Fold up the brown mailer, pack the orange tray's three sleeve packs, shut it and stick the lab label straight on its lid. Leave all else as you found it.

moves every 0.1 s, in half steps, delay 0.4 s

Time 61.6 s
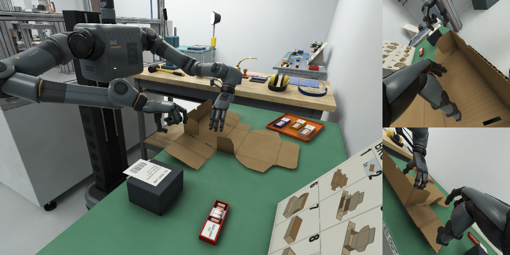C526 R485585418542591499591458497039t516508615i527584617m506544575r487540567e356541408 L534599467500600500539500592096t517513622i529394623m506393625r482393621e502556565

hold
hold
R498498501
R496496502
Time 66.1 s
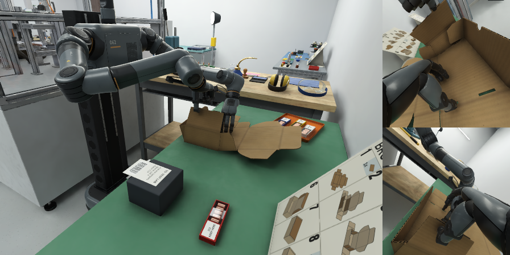C526 R514578455509598516548482586039t517509616i527584617m506544575r487540567e412543409 L544607475500600498526502597062t516493623i527417625m506412624r484420621e500558568

R499564489483500510500t499499500
R491530478499500503500
R483490466517500494500 Li500499500
R473460440527500487500t500494503
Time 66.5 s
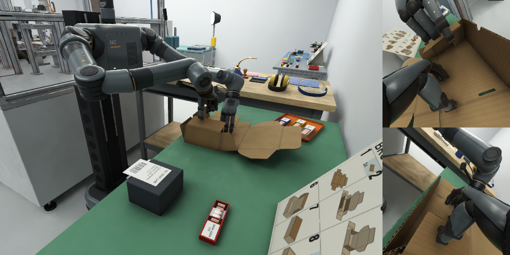C526 R518591460499600498549502587038t518510615i527584617m506544575r487540567e423544415 L544607475500600498526502597062t516493623i527417625m506412624r484420621e500558568

R463442422528500484500t500494503
R456446413528500484500
R454458409527500487500
R456466408522500490500
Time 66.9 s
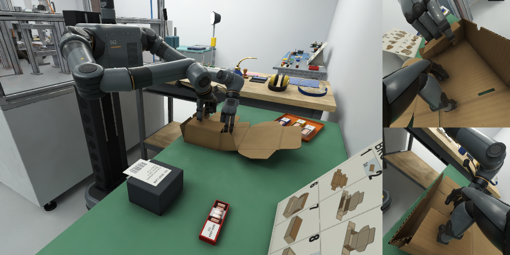C526 R515590456499600498548502588037t517511614i527584617m506544575r487540567e422542414 L544607475500600498526502597061t516492623i527417625m506412624r484420621e500558568

R459470415514500493500t501502499e447486483
R474480446509500496500
R494492478
R505502496501500502500
